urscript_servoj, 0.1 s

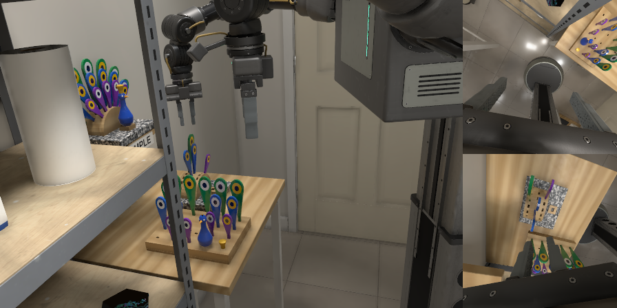R joints 98 48 -115 87 -68 12 32, 545 -393 284, -2 11 -99, -99 -14 0, 24. L joints 120 21 -100 138 -70 19 -153, 362 139 440, 0 0 -100, 0 -100 0, 110. Torso joints 905. Base. Camera 382 836 663, 2 -93 -38, -100 1 -8
servoj([1.7181, 0.8312, -2.0082, 1.5218, -1.1919, 0.2124, 0.5555]) # right
rq_move(199) # right
servoj([2.0889, 0.3747, -1.7451, 2.4000, -1.2234, 0.3382, -2.6681]) # left
rq_move(0) # left
set_torso([0.905])
set_base([0.000, 0.000, 0.0000])

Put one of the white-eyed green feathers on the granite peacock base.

servoj([1.6988, 0.7597, -2.0105, 1.5862, -1.1752, 0.2042, 0.3983]) # right
servoj([2.0891, 0.3735, -1.7447, 2.4000, -1.2232, 0.3382, -2.6669]) # left
set_base([0.000, 0.000, -0.0001])
